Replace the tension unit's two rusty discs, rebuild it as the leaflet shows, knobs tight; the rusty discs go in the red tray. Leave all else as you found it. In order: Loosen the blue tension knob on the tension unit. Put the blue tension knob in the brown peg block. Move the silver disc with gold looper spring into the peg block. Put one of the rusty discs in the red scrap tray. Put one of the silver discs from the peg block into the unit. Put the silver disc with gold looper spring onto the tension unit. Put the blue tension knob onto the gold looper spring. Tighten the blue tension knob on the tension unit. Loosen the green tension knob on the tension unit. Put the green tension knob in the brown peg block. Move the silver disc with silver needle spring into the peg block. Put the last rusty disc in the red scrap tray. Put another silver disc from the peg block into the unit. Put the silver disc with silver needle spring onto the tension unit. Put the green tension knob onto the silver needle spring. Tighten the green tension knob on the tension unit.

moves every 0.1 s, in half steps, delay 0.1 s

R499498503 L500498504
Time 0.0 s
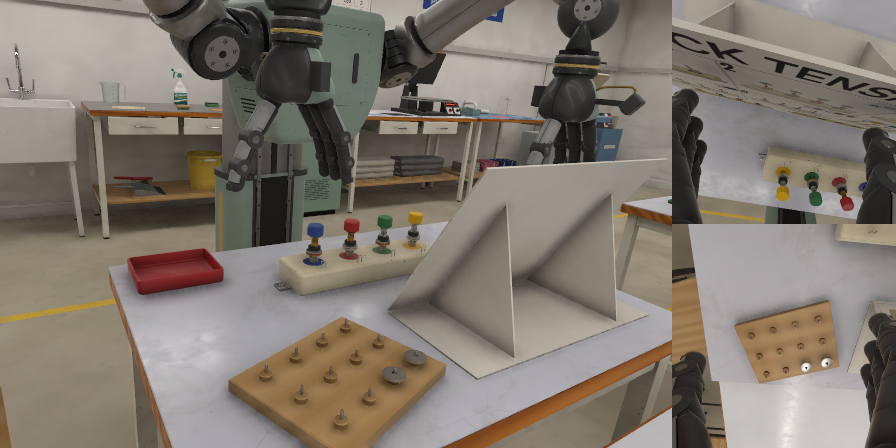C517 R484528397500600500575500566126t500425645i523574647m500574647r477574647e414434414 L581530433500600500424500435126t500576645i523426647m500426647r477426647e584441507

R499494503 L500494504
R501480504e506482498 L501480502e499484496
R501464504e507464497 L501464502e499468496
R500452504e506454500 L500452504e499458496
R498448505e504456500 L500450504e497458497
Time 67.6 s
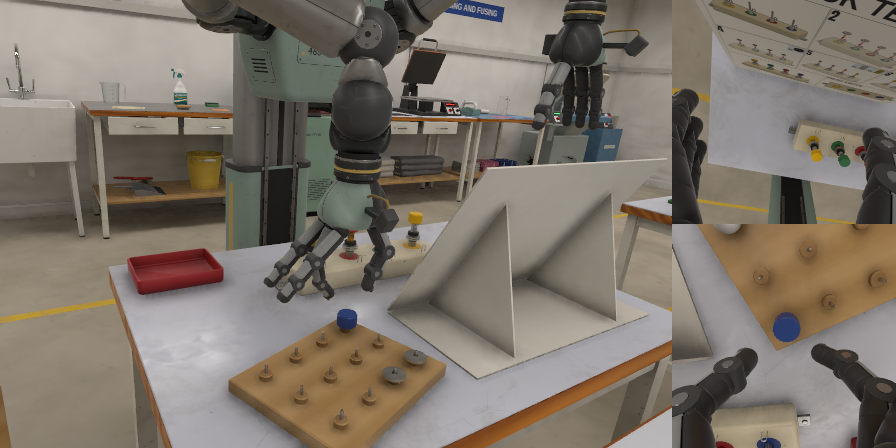C517 R505566401500600500413500451044t500469645i523604628m500530647r477604628e440460418 L590509454500600500424500436126t500576645i523426647m500426647r477426647e581423529

R492484529500538500500
R492486529500538500500
R491488531500538500500
R492490529500538500500e494498500
R492492529500538500500
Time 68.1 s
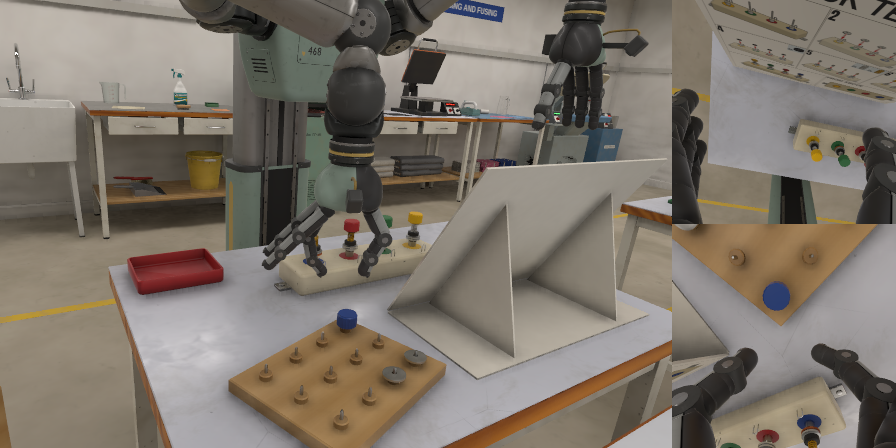C517 R502562409500600499401500489044t500469645i523604628m500530647r477604628e436460418 L590509454500600500424500436126t500576645i523426647m500426647r477426647e581423529

R493490531500538500500
R491492531501538502500
R490492530501536502500
R490492530500536500500
R493490531500538500500
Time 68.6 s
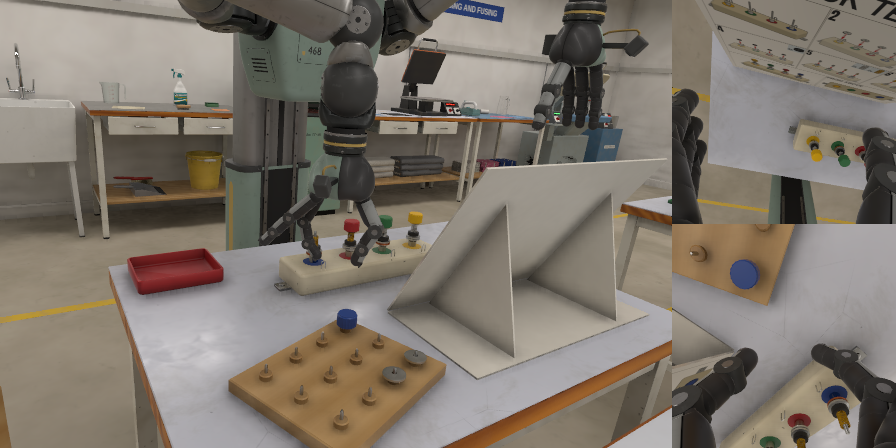C517 R500561416499600499402500522044t500469645i523604628m500530647r477604628e433460418 L590509454500600501424500436126t500576645i523426647m500426647r477426647e581423529

R491490531502538499500
R493492531502538499500e494496500
R493492531500538500500e503482501
R492490529500538500500e505480502
R491490531500538500500
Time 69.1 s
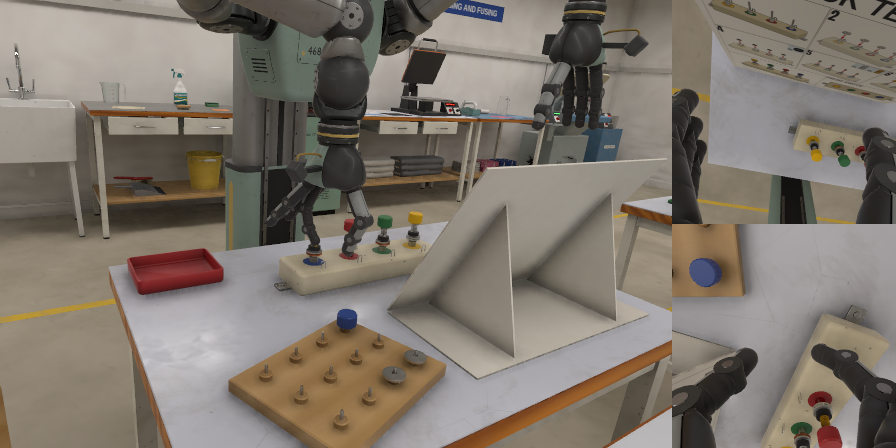C517 R498558424500600499419500558044t500469645i523604628m500530647r477604628e430459418 L590509454500600500424500436126t500576645i523426647m500426647r477426647e581423529

R491492531501538502500
R490492530501538502500
R492490529500538500500
R492490529500538500500
R493492531500538500500e500488500
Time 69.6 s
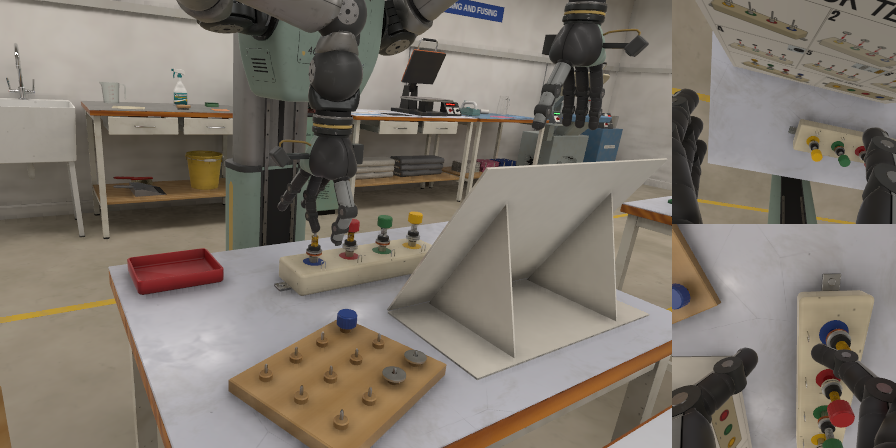C517 R495556432500600499445500584044t500469645i523604628m500530647r477604628e429458419 L590509454500600501424500436126t500576645i523426647m500426647r477426647e581423529

R493492531500536500500e507478502
R493490531500538500500e507484502
R491492531500538500500
R490494530500538500500
R490496530502538499500
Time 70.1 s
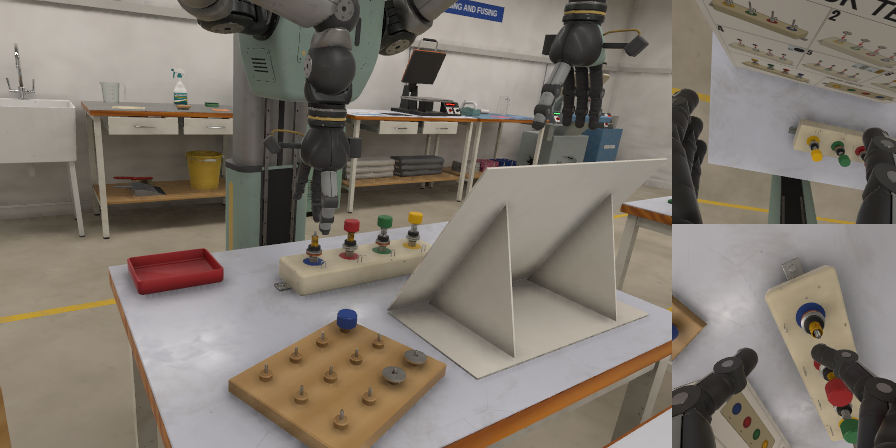C517 R493555439500600499479501598044t500469645i523604628m500530647r477604628e429455419 L590509454500600500424500436126t500576645i523426647m500426647r477426647e581423529

R491500531503538501500
R492506529501536502500
R493512526500536500500
R496522517500530500500
R497532510500524500500
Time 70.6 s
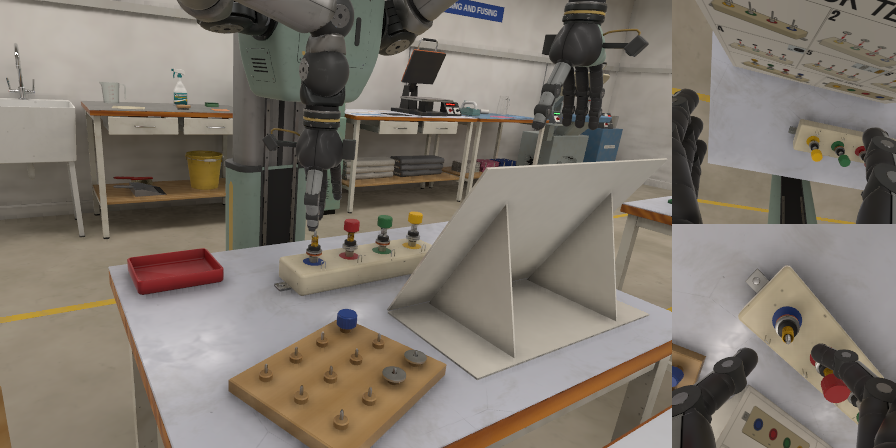C517 R491556446500600500511500599044t500469645i523604628m500530647r477604628e429457419 L590509454500600500424500436126t500576645i523426647m500426647r477426647e581423529

R500542504500512500500e514518497
R499548503500504500500
R501546502
R500536504
R499520503
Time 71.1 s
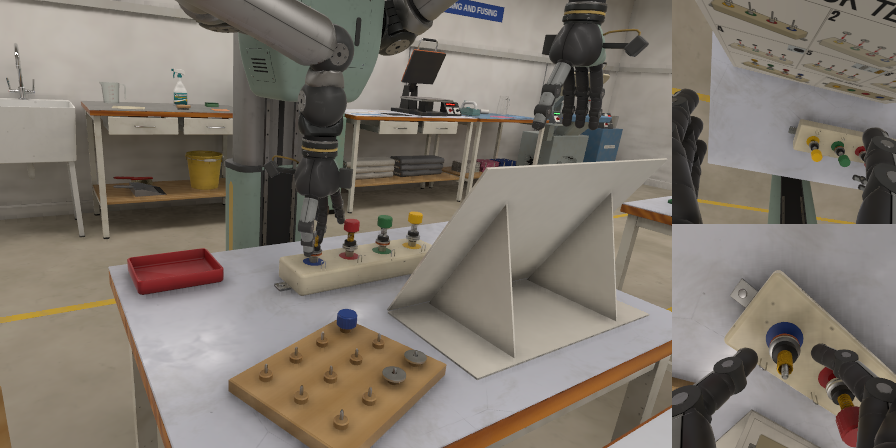C517 R491569447500600500522500598044t500469645i523604628m500530647r477604628e432463418 L590509454500600500424500436126t500576645i523426647m500426647r477426647e581423529

hold
hold
hold
R503496503
hold
hold
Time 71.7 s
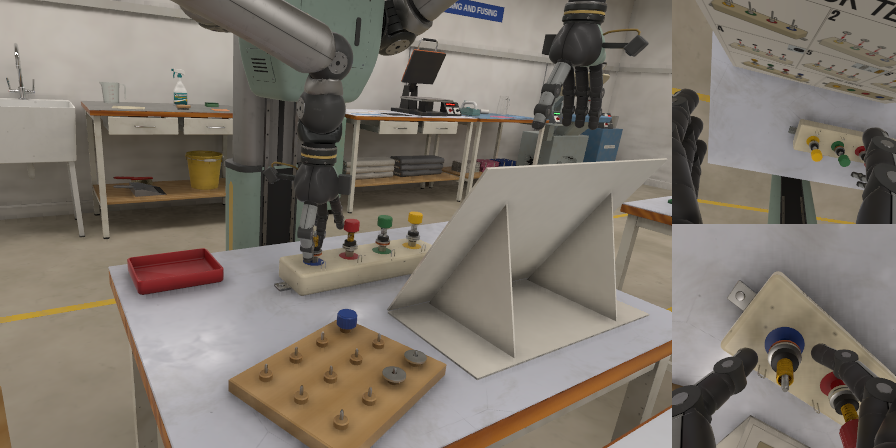C517 R491570447500600500522500598044t500469645i523604628m500530647r477604628e433465418 L590509454500600500424500436126t500576645i523426647m500426647r477426647e581423529

R501496502
hold
hold
Rt500509500m500491500
Rt500510500m500489500
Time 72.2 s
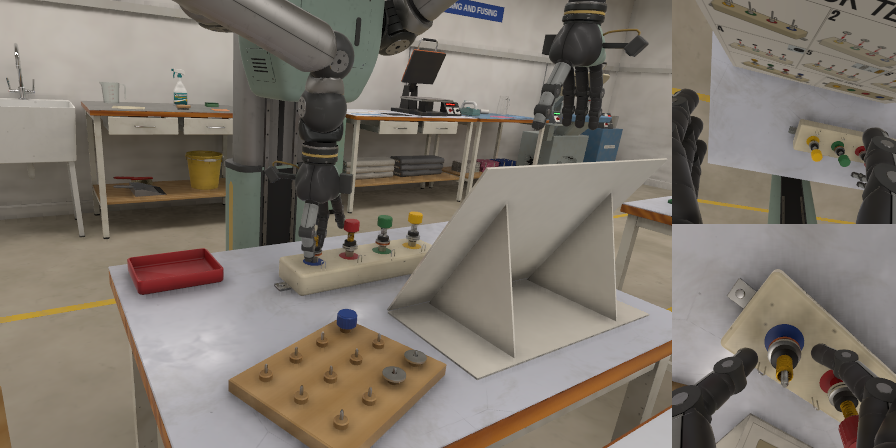C517 R491570447500600500522500598043t500469645i523604628m500530647r477604628e433465418 L590509454500600500424500436126t500576645i523426647m500426647r477426647e581423529

Rt500508500
hold
hold
Rt500502500m500498499
Rt500503500m500497499
Rt500504500
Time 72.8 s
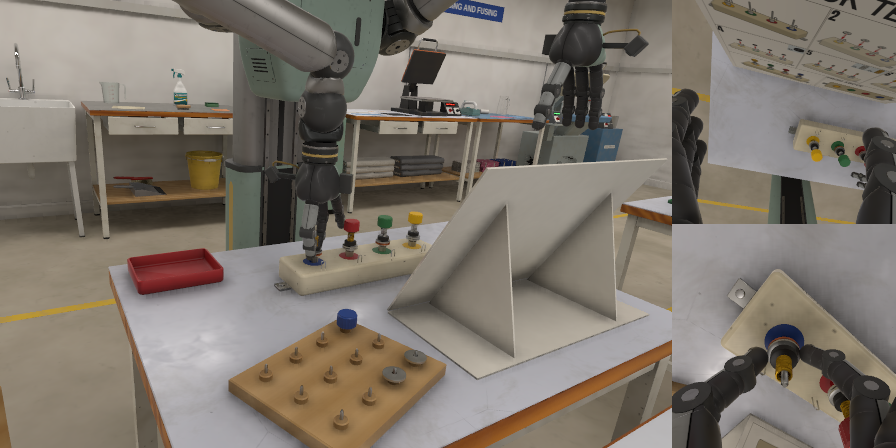C517 R491570447500600500522500598025t500478645i523604628m500520647r477604628e433465418 L590509454500600500424500436126t500576645i523426647m500426647r477426647e581423529

Rt500505499m500496498
hold
Rt500504498m500495498
hold
hold
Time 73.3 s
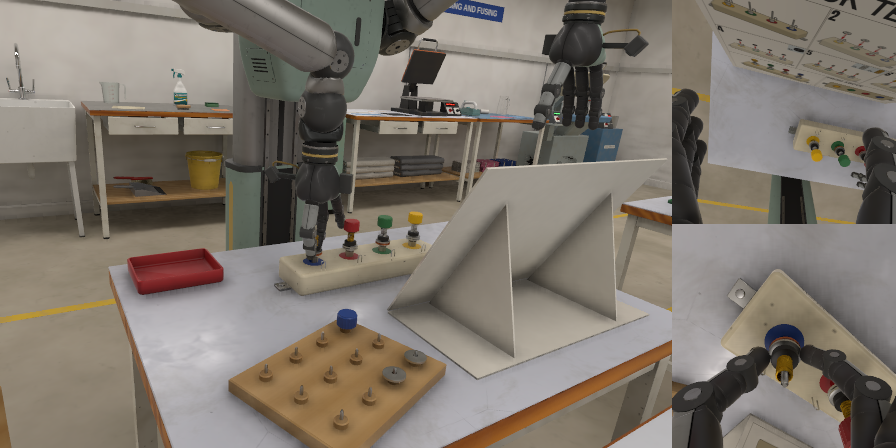C517 R491570447500600500522500598024t500480645i523604628m500521646r477604628e433465418 L590509454500600500424500436126t500576645i523426647m500426647r477426647e581423529

R499496503
R499490503
R501478502
R501468504
R500464504
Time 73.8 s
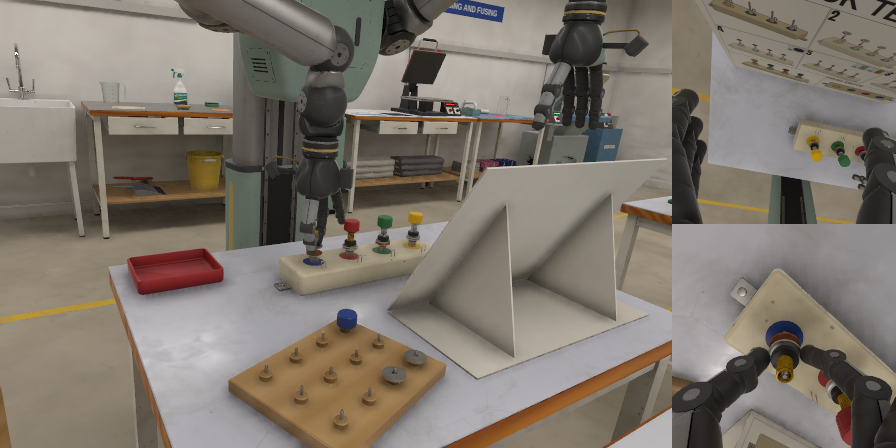C517 R491568447500600500522500598024t500480645i523604628m500521646r477604628e432464418 L590509454500600500424500436126t500576645i523426647m500426647r477426647e581423529

R499462503
R499464503
R499470503
R501482502
hold
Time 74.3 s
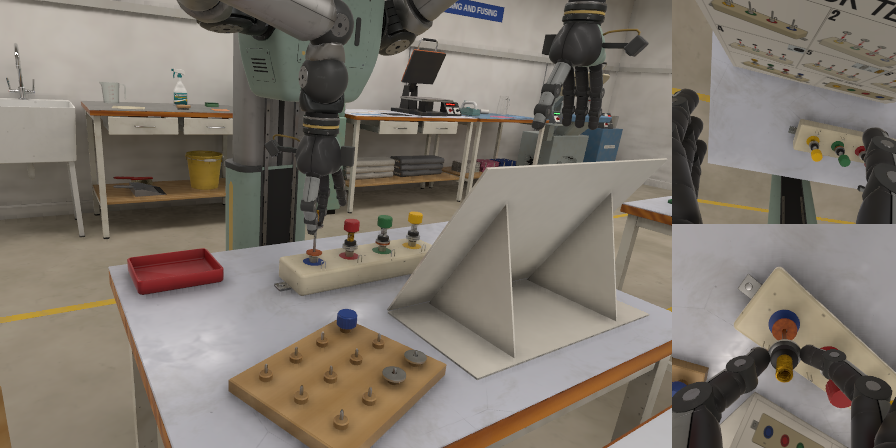C517 R491558447500600500522500598024t500479645i523604628m500520646r477604628e430459419 L590509454500600500424500436126t500576645i523426647m500426647r477426647e581423529

hold
R502484493500498500500
R503474475500496500500
R507482446500492500500e486486503
R507500420500490500500e491494504
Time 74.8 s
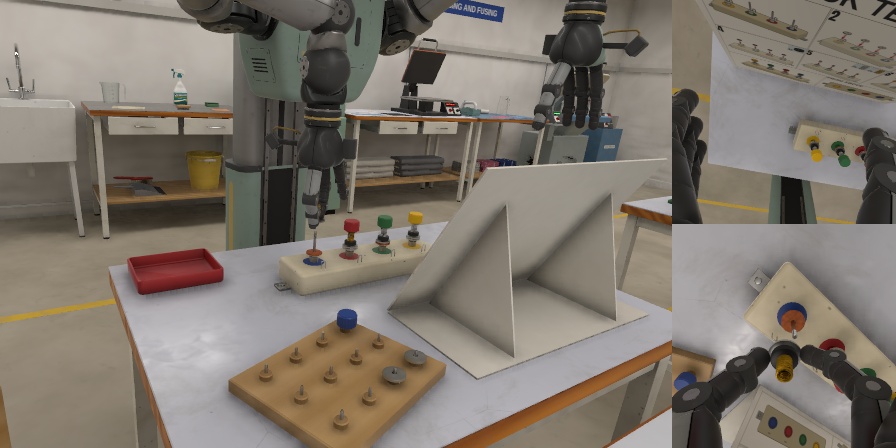C517 R492555442500600500519500598024t500479645i523604628m500520646r477604628e428457419 L590509454500600500424500436126t500576645i523426647m500426647r477426647e581423529

R510510406500490500500
R510516399498490501500
R511518401497490499500
R511520401497488499500
R511520401498488501500
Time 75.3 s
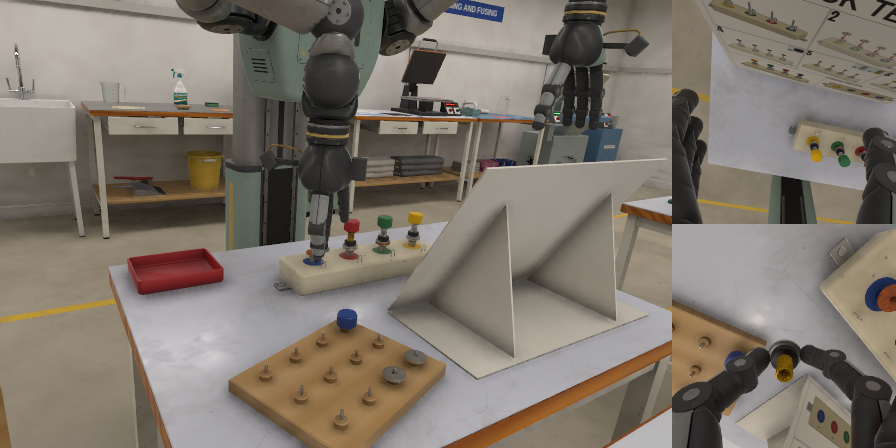C517 R495559415500600500510500600024t500479645i523604628m500520646r477604628e427458419 L590509454500600501424501436126t500576645i523426647m500426647r477426647e581423529

R511520401498490501500e539504496
R510526410499490498500e542504497
R509530424497490499500e542514497
R506532450497492499500
R503528480
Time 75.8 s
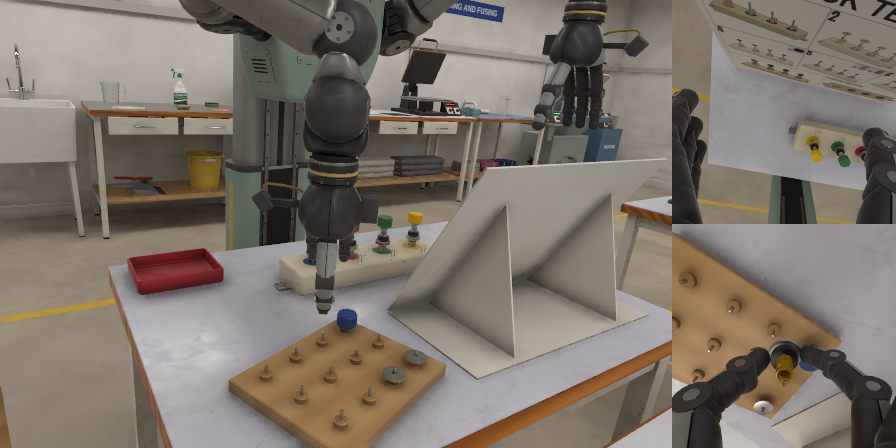C517 R497567391500600500500500600024t500479645i523604628m500520646r477604628e436460418 L590509454500600500424500436126t500576645i523426647m500426647r477426647e581423529

R500516496
hold
hold
hold
R500512504
